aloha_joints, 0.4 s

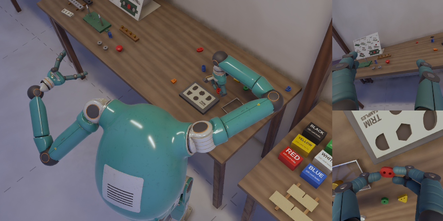R joints 108 71 -63 115 97 -95 24, 472 -178 45, 0 0 -100, 70 71 0, 22, tips 0 -22 129, 12 18 131, -12 16 130. L joints -21 29 89 129 133 -58 28, 262 499 221, 96 -27 -7, -27 -89 -36, 126, tips 0 75 145, 12 -74 147, -12 -74 147. Torso joints 329. Base. Camera -547 -493 1445, 48 30 -82, 41 -91 -10
[-0.368, 0.505, 1.556, 2.254, 2.316, -1.016, 0.486, 1.00, 0.000, 0.075, 0.145, 0.012, -0.074, 0.147, -0.012, -0.074, 0.147, 1.887, 1.239, -1.101, 2.012, 1.686, -1.657, 0.425, 0.18, 0.000, -0.022, 0.129, 0.012, 0.018, 0.131, -0.012, 0.016, 0.130, 0.329, 0.000, 0.000, 0.000]

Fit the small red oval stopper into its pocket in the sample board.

[-0.367, 0.505, 1.554, 2.254, 2.316, -1.016, 0.485, 1.00, 0.000, 0.075, 0.145, 0.012, -0.074, 0.147, -0.012, -0.074, 0.147, 1.976, 1.104, -1.117, 1.973, 1.713, -1.694, 0.944, 0.06, 0.000, -0.018, 0.128, 0.012, 0.015, 0.129, -0.012, 0.014, 0.129, 0.330, 0.000, 0.000, 0.000]
